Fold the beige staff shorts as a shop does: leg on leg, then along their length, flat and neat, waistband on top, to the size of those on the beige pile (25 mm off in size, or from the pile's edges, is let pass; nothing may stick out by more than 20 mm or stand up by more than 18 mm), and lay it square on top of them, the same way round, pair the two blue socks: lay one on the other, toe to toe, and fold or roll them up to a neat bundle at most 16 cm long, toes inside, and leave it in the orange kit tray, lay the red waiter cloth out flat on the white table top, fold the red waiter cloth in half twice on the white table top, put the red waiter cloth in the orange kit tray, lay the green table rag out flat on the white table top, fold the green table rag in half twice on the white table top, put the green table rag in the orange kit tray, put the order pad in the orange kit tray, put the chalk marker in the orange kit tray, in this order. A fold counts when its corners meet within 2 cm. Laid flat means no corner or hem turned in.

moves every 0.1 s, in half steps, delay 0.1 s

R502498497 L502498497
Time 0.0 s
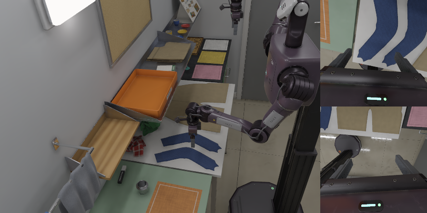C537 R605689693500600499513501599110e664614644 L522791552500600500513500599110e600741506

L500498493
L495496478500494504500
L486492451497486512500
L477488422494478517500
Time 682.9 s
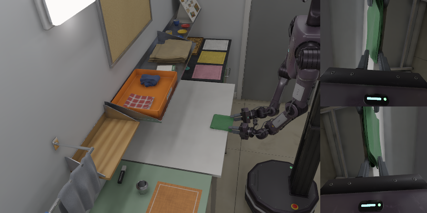C537 R598832643402519505482402506021e686746649 L589832616416519551518598495023e663747555

R500498500500500500494 L501498498500500500492
hold
R503498499 L503498499
hold
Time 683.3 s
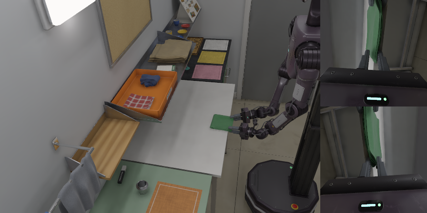C537 R597832643402519505482402506015e686746649 L589832616416519551519598494015e663747554

hold
R502498501500500500493 L502498501499500502485
R502498501500500500493
R503500499502500501495
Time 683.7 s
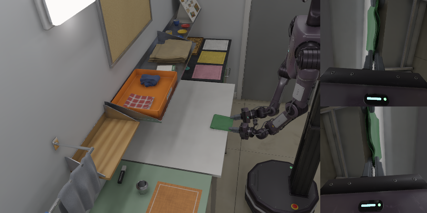C537 R598832643402519505481402506006e686746650 L589832616416518551518598494004e663747555

hold
hold
hold
hold
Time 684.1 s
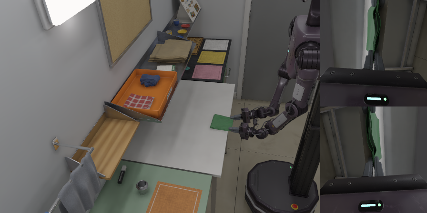C537 R598832643402518505482402505004e685746648 L589832616416518551518598494004e663747555

hold
R499492502497500501500 L501496498501500498500
R497486501 L501490498499500497500
R500478500498500499500 L498478499499500497500
R497468501499500497500 L496468500
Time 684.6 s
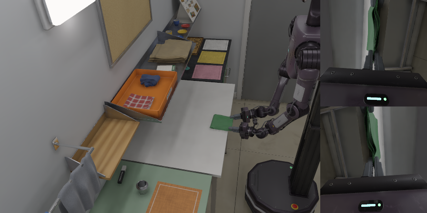C537 R597831643402519505482402506004e687747652 L589831616416520551519598494004e664747552

R496458500499500497500 L493456500499500497500
R493448500499500497500 L490448501499500497500
R490440501498498496500 L490442501499500497500
R486436500498498496500 L486438500499500497500
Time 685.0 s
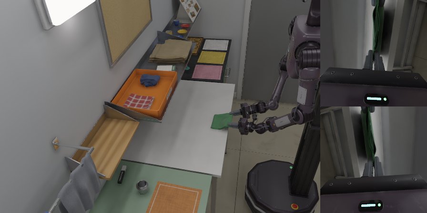C537 R596821643403522505478403507004e694746669 L587821616417522551522597493004e665747539

R481436500499500497500 L483436501499500497500
R478438498499500497500 L479438499499500497500
R475438499 L478440498499500497500
R475438499497500498500 L475440499499500497500
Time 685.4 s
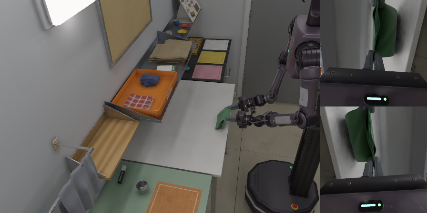C537 R591807643403525504475403508004e696743682 L583808616417525550525597492004e664744528

R472438499 L472438499499500497500
R473440498499500497500 L471438498499500497500
R473440498499500497500 L473440498499500497500
R473438498499500497500 L473440498499500497500
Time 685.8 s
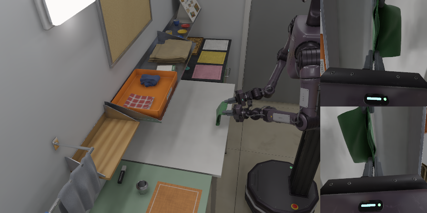C537 R585794643404527504473404509004e695740689 L576794616418528550527596492004e661742520

R473438498499500497500e482488524 L473438498499500497500
R475440499498500496500 L473438498499500497500
R476440497498500496500 L475438499499500497500
R478438498499500497500 L478438498499500497500
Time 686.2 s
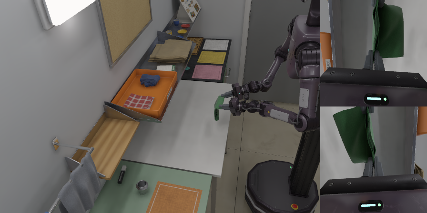C537 R578781643405530504471405510004e692737694 L570781616419530550530595491004e658740515

R479438496499500497500 L479440496499500497500
R476438497499500497500 L478438498499500497500
R476438497498500496500 L474438496499500497500
R476438497 L476440497499500497500
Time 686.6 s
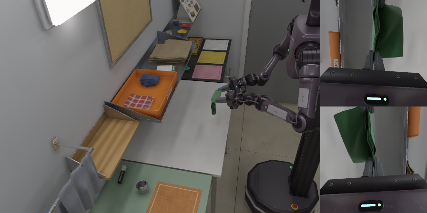C537 R573768642405532504468406510004e690736696 L565768615420533550532594490004e654738512

R477438495499500497500 L477438495499500497500
R477438495499500497500 L477438495499500497500
R478438494499500497500 L479438496499500497500
R480438495499500497500e470492503 L477438495499500497500
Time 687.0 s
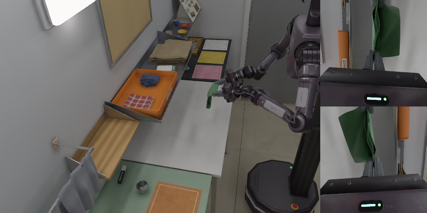C537 R567754642406534504466406511004e685735697 L559754614420535549534593490004e649736510

R480438495498500496500 L478438494499500497500
R479438496 L479438496499500497500
R479438496499500497500 L479438496498500496500
R480438495499500497500 L480438495498500496500
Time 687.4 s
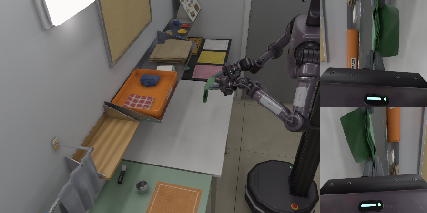C537 R562741640407536503464407512004e679733697 L554741613421537549536592489004e644734510

R480438495498500496500 L480438495499500497500
R481438493 L480438495500500496500
R483438494499500497500 L482436496500502496500
R483438494499500497500 L482438496499502497500
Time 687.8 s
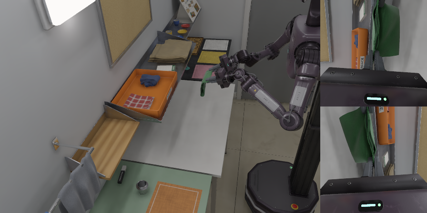C537 R557727639408539503462408513004e672733694 L548727612422539549539591489004e638733512

R483438494498500496500 L483440494498500496500
R483436494498500496500 L483438494
R483436494499500497500 L483438494498500496500
R484438492499500497500 L484438492
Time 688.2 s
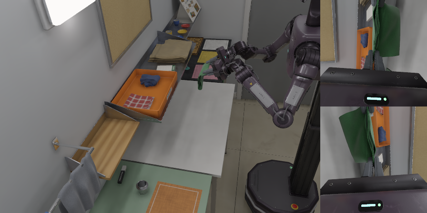C537 R552713638409541503459410514004e665733688 L544714611423541549541590488004e632735522

R484438492498500496500 L485438493498500496500
R485438493498500496500 L484438495499500494500e435478587
R488440493499500497500 L486440496e425458560
R488446493499500497500 L489448495498502496500e423440511
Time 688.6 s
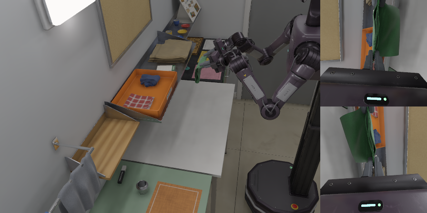C537 R548700636410544502457411514004e656733678 L539700609424543549543589488004e621734540

R490454494 L491456495e429426463
R494464494 L495466492498500496500e443428441
R499476497501500498500 L500476493e465448455
R501482498 L501484498e483470475
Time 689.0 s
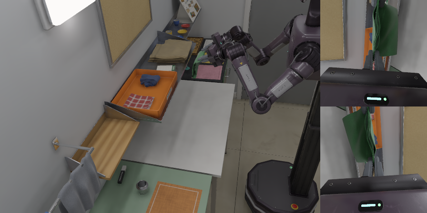C537 R545691635411545502456411514004e649729672 L537692608425546548545588486004e606720535

Le494488491
hold
hold
hold
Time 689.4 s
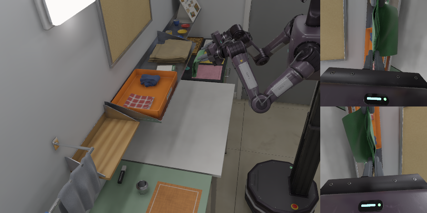C537 R545690635411545502456412514004e647728671 L537690608425546548545588486004e604716531

hold
hold
R505498503 L506496501
L508496503e497492498
R505498503498500499500
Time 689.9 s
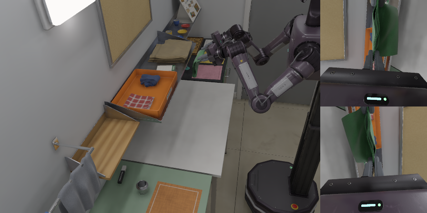C537 R545690635411545502456411514004e647728671 L537690608425546548545588486004e604716531

hold
hold
hold
hold
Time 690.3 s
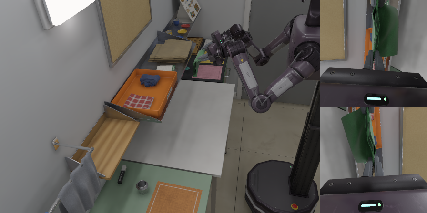C537 R545690635411545502455412514004e648729670 L537690608425546548545588486004e604716531

hold
B501501500
B505503500
B512508500
B519514500
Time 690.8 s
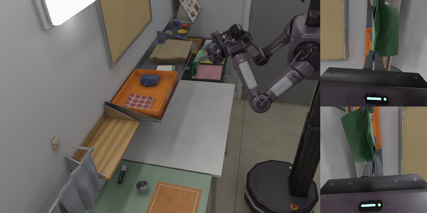C537 R544690635411545502456412515004e647729670 L536690608425546548545588486004e603716530

L494502499 B526519499
B532523499
B538527500
B541529500
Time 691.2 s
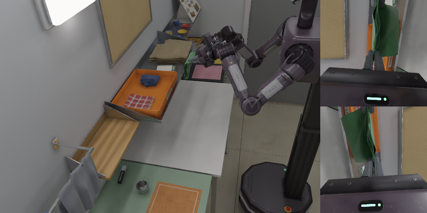C537 R529690630411545502455412515004e634729665 L521690603425546548545588486004e590716527

B543531500
B544532500
B545532499
B544531499
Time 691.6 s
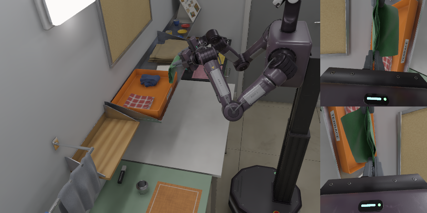C537 R507690622411545502455412515004e612729658 L499690595426546549545588486004e568716519

B542530500
B538527500
B533524500
B528520500
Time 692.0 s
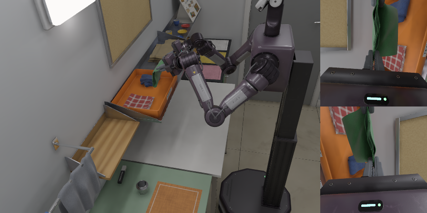C537 R485690615411546502455412515004e591729651 L477691588426546549545588486004e546716512

B522515499
B515510499
B507505500
hold
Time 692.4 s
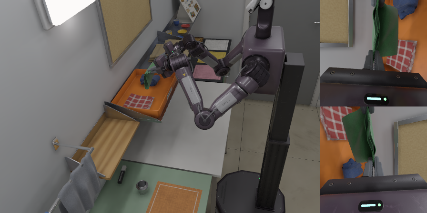C537 R475690613411546502455412515004e579729648 L467690586426546549545588486004e534715509

hold
hold
hold
hold
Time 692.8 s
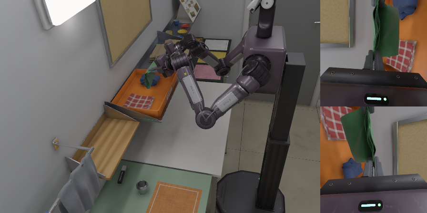C537 R477690613411545502456412515004e579729648 L469690586425546549545588486004e534715508

hold
hold
hold
hold
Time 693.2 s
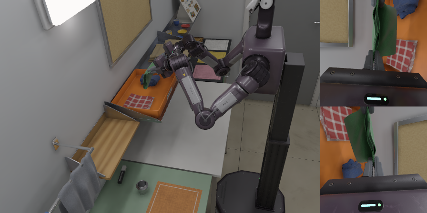C537 R475690612411546502455412515004e578729647 L467690585426546549545588486004e534716508

hold
hold
hold
hold
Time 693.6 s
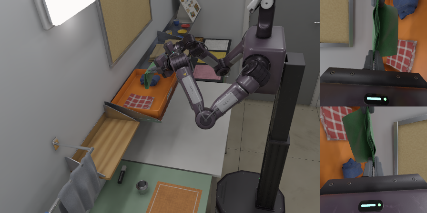C537 R476690613411545502455412515004e578729647 L468690586426546549545588486004e534716508

hold
R501498503 L502496504
R498500503 L497496505e496492491
R490500505 L489498507e495486485
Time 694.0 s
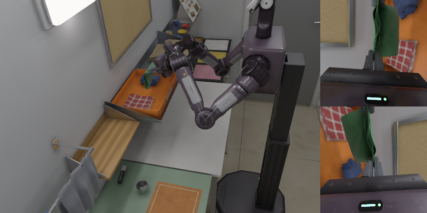C537 R475690613411545502455412515004e578729647 L467690586426546549545588486004e534715508

R480500506501500498500 L481500507e493484489
R470500510499498497500 L471500508499498497500e488480493
R464502513 L465502511e486474492
R461504514499500497500 L461502514499500497500e488480500
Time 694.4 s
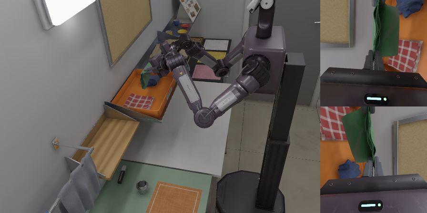C537 R469691614412547501454412514004e577728644 L461690587426547548546588486004e532712506

R457504516498502496500 L458504514498500496500
R457506516498500496500 L457506516498500496500
R457508516499500494500 L458506514499500497500
R457508516499500494500 L458510514499500494500
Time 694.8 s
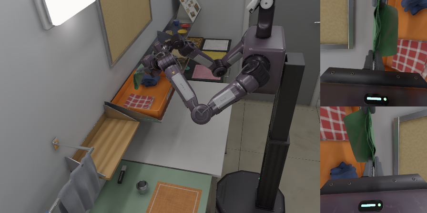C537 R459692617413549501451414515004e573725640 L451692590427550547549586485004e529708507

R457510516499500494500 L458512514499500494500
R458514514498500496500 L458514514499500494500
R460518515499500494500 L460516515499500494500
R464522513497500493500 L464520513497500493500
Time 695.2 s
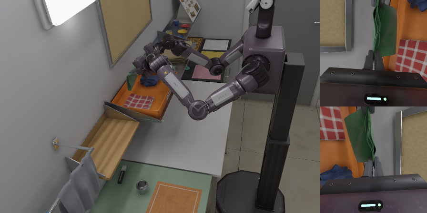C537 R449696620415553500448416516004e568720636 L440696593430553547553584484004e527705511

R471524513497500493500 L469524512497500493500
R477528511497500493500 L478528510499500494500
R483530508499500494500 L484532507499500494500
R490528505498502496500 L490530505499500494500
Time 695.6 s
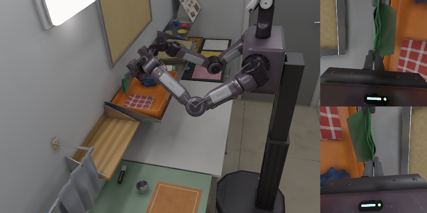C537 R441702622418558499443420518004e565716635 L433702596432557546556581483004e525702515

R494524506498502496500 L495522504
R499516506499500497500 L500516504499500497500
R502510504 L501510503
R503504502
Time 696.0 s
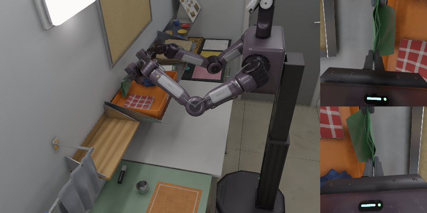C537 R439707623419559499442421518004e565715635 L431707596434559546559579482004e525703516

hold
hold
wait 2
Re494492510
Re491486525
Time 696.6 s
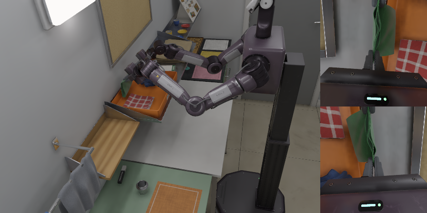C537 R439708623420559499442421518004e565715635 L431707596434559546559579482004e525703516

Re491482534
Re488478535
Re489476533
R503498502e488474530 L504498500
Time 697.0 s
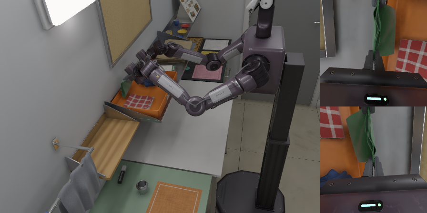C537 R439707623419559500442421518004e564713642 L431707596434559546559579482004e525703516

R504498500e490478520 L506500499498500499500
R506502501499500497500 L506504499
R504506500 L504506500
R504512500499500497500 L506510499499500497500
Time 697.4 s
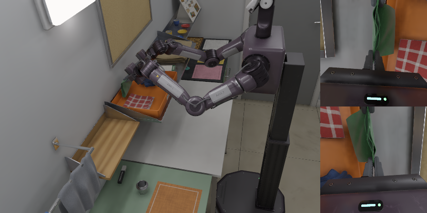C537 R439708623420560499441421518004e563710646 L431708596434560545559579482004e525703516

R507516500 L507514500
R510518499499500497500 L510518499499500497500
R514518500498500496500 L514518497498500496500
R518518497499500494500 L517516496499500494500
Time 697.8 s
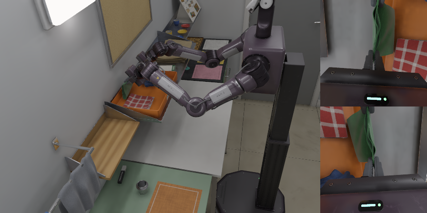C537 R440711623421561499440422519004e563712646 L432711596435561545560578481004e526704516

R522518495497500493500 L521516497497500493500
R524516496497500493500 L525518494497500493500
R525518497498500492500 L526516495498500492500
R525518494498500492500 L525516494498500492500
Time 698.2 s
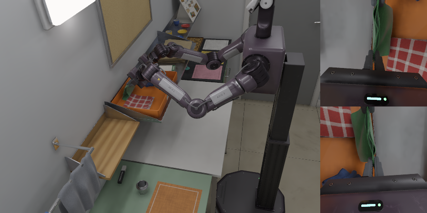C537 R443716622424564498437425520004e565715645 L435716595438564544563575480004e527706515

R524518496497500493500 L524516496497500493500
R524520496499500494500 L522518495497500493500
R522518495499500494500 L522518495497500493500
R521518497498500492500 L522516495497500493500
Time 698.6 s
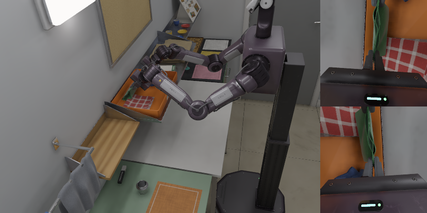C537 R448720620427568497433429521004e567718644 L440720593441568543567571479004e527708514

R521518497498500492500 L524518496497500493500
R524518496497500493500 L524518496498500492500
R524520496497500493500 L521518497498500492500
R521518497498500492500 L521518497497500493500
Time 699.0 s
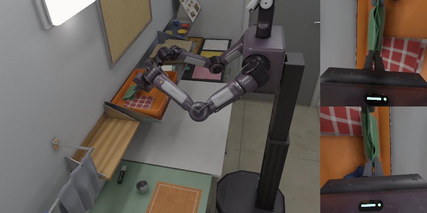C537 R452725619430572496429433522004e569721642 L444724592445572542571567478004e528709514

R521520497498500492500 L521518497497500493500
R521520497497500493500 L522518495498500492500
R521520497497500493500 L521518497498500492500
R521520497498500492500 L521520497497500493500
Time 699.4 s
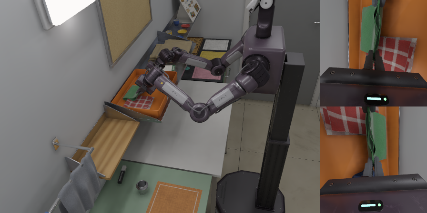C537 R456729618434575495426437523004e571723640 L448728591449575541574563477004e529710513

R518518497498500492500 L521518497497500493500
R518518497498500492500 L518516497498500492500
R515516498500500493500 L515512498498500492500
R513510498499500494500 L513510498497500493500
